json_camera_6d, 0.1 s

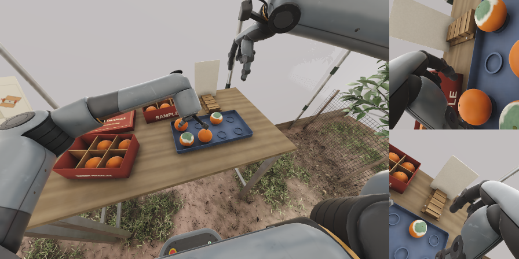R 143 -195 425, 0 69 73, -19 -71 67, 43, tips 17 6 124, 27 86 125, 6 44 75, -13 40 67. L -45 -54 609, -41 44 80, -39 71 -59, 51, tips 17 0 124, 28 -92 125, 6 -44 75, -13 -40 67. Base. Head -12 47. Camera 509, 0 -69 -73
{"right": {"position": [0.143, -0.195, 0.425], "rotation": [-0.981, 0.143, -0.131, -0.194, -0.712, 0.674], "gripper": 0.043, "thumb": [0.017, 0.006, 0.124], "index": [0.027, 0.086, 0.125], "middle": [0.006, 0.044, 0.075], "ring": [-0.013, 0.040, 0.067]}, "left": {"position": [-0.045, -0.054, 0.609], "rotation": [0.826, 0.552, 0.112, -0.391, 0.705, -0.591], "gripper": 0.051, "thumb": [0.017, 0.000, 0.124], "index": [0.028, -0.092, 0.125], "middle": [0.006, -0.044, 0.075], "ring": [-0.013, -0.040, 0.067]}, "base": [0.000, 0.000, 0.000], "head": [-0.202, 0.816]}

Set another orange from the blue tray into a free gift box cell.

{"right": {"position": [0.143, -0.195, 0.425], "rotation": [-0.981, 0.143, -0.132, -0.194, -0.713, 0.674], "gripper": 0.043, "thumb": [0.016, 0.006, 0.124], "index": [0.027, 0.087, 0.125], "middle": [0.006, 0.044, 0.075], "ring": [-0.013, 0.040, 0.067]}, "left": {"position": [-0.048, -0.052, 0.619], "rotation": [0.826, 0.552, 0.113, -0.391, 0.705, -0.592], "gripper": 0.051, "thumb": [0.017, 0.000, 0.123], "index": [0.027, -0.092, 0.125], "middle": [0.006, -0.044, 0.075], "ring": [-0.013, -0.040, 0.067]}, "base": [0.000, 0.000, 0.000], "head": [-0.202, 0.816]}
